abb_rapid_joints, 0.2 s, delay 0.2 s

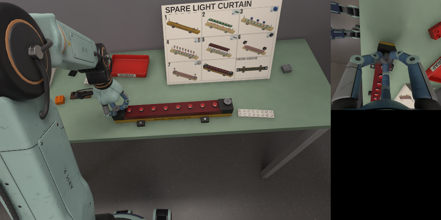R joints -2 14 118 -1 39 21, 397 16 69, 0 0 -100, 95 -31 0, 20, tips 0 -18 146, 16 9 146, -16 9 146. Torso joints 253. Base. Camera -29 -196 722, 53 5 -85, -3 -100 -7
MoveAbsJ [-2.3,14.1,118.1,-0.6,38.7,21.0], vmax, fine, tool0;
g_MoveTo 19.7;
Set_thumb [0.0,-17.5,146.1];
Set_index [15.5,8.7,146.3];
Set_middle [-15.9,9.0,145.7];
Set_torso [252.6];
Set_base [0.0,0.0,0.0];

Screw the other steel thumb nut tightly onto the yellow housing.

MoveAbsJ [-2.3,14.2,117.7,-0.5,39.2,72.5], vmax, fine, tool0;
g_MoveTo 5.3;
Set_thumb [0.0,-0.8,137.7];
Set_index [-5.9,-3.4,133.0];
Set_middle [3.8,-0.7,134.6];
Set_base [0.0,0.1,0.0];
